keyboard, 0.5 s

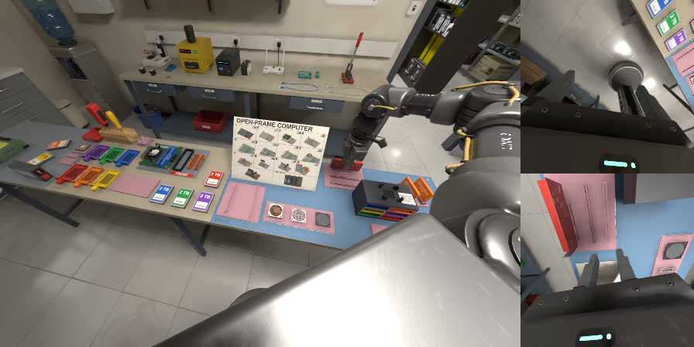R 371 553 520, -1 100 0, -5 0 -100, 32. L -550 263 157, 0 100 0, 92 0 39, 110. Base. Camera 701, 0 77 64, 100 0 0

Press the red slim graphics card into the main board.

R> d51 f28 w71 e8
